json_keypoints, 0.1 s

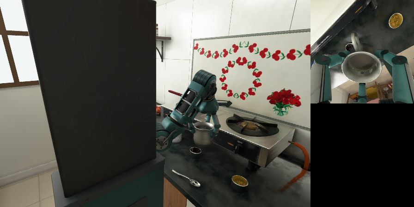R -41 -448 179, 1 -3 -100, -40 92 -3, 70, tips 0 -42 152, 36 21 152, -40 23 152. Base. Camera -434 101 503, 78 -56 -30, -58 -81 0
{"arm": {"points": [-42.2, -443.8, 299.1, -22.9, -488.9, 180.6, -59.0, -406.4, 177.7], "thumb": [0.0, -41.7, 151.8], "index": [36.1, 20.8, 152.1], "middle": [-40.4, 23.3, 152.0]}, "base": [0.0, 0.0, 0.000]}

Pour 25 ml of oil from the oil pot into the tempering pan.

{"arm": {"points": [-79.6, -424.0, 275.5, -65.3, -460.0, 155.8, -92.3, -389.6, 155.1], "thumb": [0.0, -17.0, 143.9], "index": [4.9, 3.3, 139.1], "middle": [-7.6, 4.5, 140.0]}, "base": [-0.1, 0.0, 0.000]}
